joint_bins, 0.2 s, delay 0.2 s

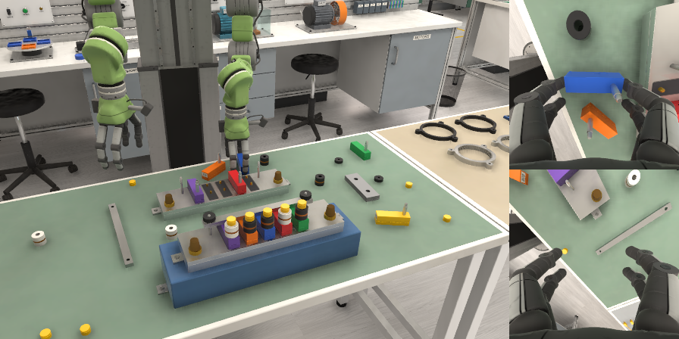R joints -6 -25 82 53 57 -145 85, 465 -158 165, -1 -1 -100, 93 -36 -1, 93, tips 18 -55 146, 18 55 146, -18 54 146, -18 -54 147. L joints -13 -35 37 100 46 -127 -122, 326 140 28, 0 0 -100, 100 -1 0, 75, tips 18 45 146, 18 -46 147, -18 -54 147, -18 54 147. Torso joints 771. Base. Camera 1433 -18 680, -84 16 -52, 19 98 0

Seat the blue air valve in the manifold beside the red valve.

128 129 128 127 128 128 128 188 128 128 128 128 128 128 128 128 128 128 128 128 123 137 154 107 148 101 161 123 128 128 128 128 128 128 128 128 128 128 128 128 128 128 128 128
